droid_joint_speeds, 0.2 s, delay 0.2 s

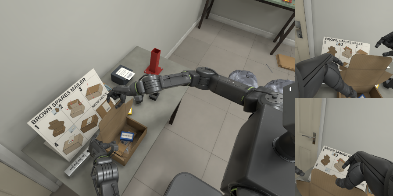R joints 68 26 -66 94 36 -55 74, 633 21 322, 22 51 -83, 96 2 26, 19, tips 12 17 104, 13 61 105, 5 37 62, -9 34 55, -18 33 50. L joints 46 56 -56 106 54 -33 80, 581 151 251, 16 -77 -62, -98 -21 0, 51, tips 12 4 105, 12 -83 106, 5 -36 62, -8 -34 56, -18 -33 50. Torso joints 762. Base. Camera 296 366 975, 27 -55 -79, -85 -52 7

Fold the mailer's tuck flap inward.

[-0.20, -0.01, -0.04, -0.06, -0.19, 0.17, 0.03, 0.86, 0.000, 0.000, 0.000, 0.000, 0.000, 0.000, 0.000, 0.000, 0.000, 0.000, 0.000, 0.000, 0.000, 0.000, 0.000, 0.00, 0.00, 0.00, 0.00, 0.00, 0.00, 0.00, 0.37, 0.000, 0.000, 0.000, 0.000, 0.000, 0.000, 0.000, 0.000, 0.000, 0.000, 0.000, 0.000, 0.000, 0.000, 0.000, 0.000, 0.000, 0.000, 0.00]
